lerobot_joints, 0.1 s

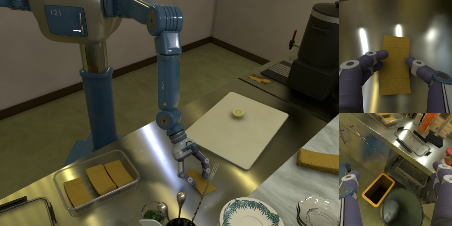R joints 111 37 67 49 -68 -68, 625 -321 165, 29 81 -52, 94 -12 33, 126, tips 0 -75 146, 12 74 147, -12 74 147. L joints 106 34 83 -144 -29 -126, 596 563 25, 45 51 -73, 66 -74 -12, 35, tips 0 27 145, 12 -21 145, -12 -30 147. Torso joints 838. Camera 1290 490 816, -80 -5 -60, -9 100 4
{"right_j1.pos": 111.2, "right_j2.pos": 37.0, "right_j3.pos": 67.0, "right_j4.pos": 48.9, "right_j5.pos": -67.8, "right_j6.pos": -67.6, "right_grip.pos": 100, "right_thumb_x.pos": 0.0, "right_thumb_y.pos": -74.9, "right_thumb_z.pos": 145.6, "right_index_x.pos": 11.5, "right_index_y.pos": 73.6, "right_index_z.pos": 146.7, "right_middle_x.pos": -11.5, "right_middle_y.pos": 73.6, "right_middle_z.pos": 146.7, "left_j1.pos": 105.5, "left_j2.pos": 34.1, "left_j3.pos": 83.5, "left_j4.pos": -144.3, "left_j5.pos": -29.4, "left_j6.pos": -126.1, "left_grip.pos": 28, "left_thumb_x.pos": 0.0, "left_thumb_y.pos": 26.7, "left_thumb_z.pos": 145.2, "left_index_x.pos": 11.5, "left_index_y.pos": -20.7, "left_index_z.pos": 144.7, "left_middle_x.pos": -11.5, "left_middle_y.pos": -30.0, "left_middle_z.pos": 146.8, "t1.pos": 838.1}

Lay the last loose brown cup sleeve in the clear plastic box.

{"right_j1.pos": 111.1, "right_j2.pos": 37.0, "right_j3.pos": 66.8, "right_j4.pos": 48.9, "right_j5.pos": -67.9, "right_j6.pos": -67.6, "right_grip.pos": 100, "right_thumb_x.pos": 0.0, "right_thumb_y.pos": -74.9, "right_thumb_z.pos": 145.6, "right_index_x.pos": 11.5, "right_index_y.pos": 73.6, "right_index_z.pos": 146.8, "right_middle_x.pos": -11.5, "right_middle_y.pos": 73.6, "right_middle_z.pos": 146.8, "left_j1.pos": 109.2, "left_j2.pos": 33.3, "left_j3.pos": 86.9, "left_j4.pos": -139.5, "left_j5.pos": -31.9, "left_j6.pos": -129.5, "left_grip.pos": 16, "left_thumb_x.pos": 0.0, "left_thumb_y.pos": 22.3, "left_thumb_z.pos": 143.7, "left_index_x.pos": 11.5, "left_index_y.pos": -22.7, "left_index_z.pos": 145.2, "left_middle_x.pos": -11.5, "left_middle_y.pos": -23.0, "left_middle_z.pos": 145.3, "t1.pos": 838.1}
